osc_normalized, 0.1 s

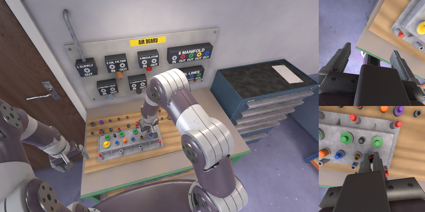R 471 -56 119, 19 6 -98, 32 -95 1, 10. L 347 298 167, 0 0 -100, 36 -93 0, 94. Base. Camera 18 -16 854, 63 -15 -76, -23 -97 0

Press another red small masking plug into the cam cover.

[-0.092, 0.085, -0.013, -0.005, -0.011, 0.069, 0.99, 0.000, 0.000, 0.000, 0.000, 0.000, 0.000, -0.99, 0.000, 0.000, 0.000]
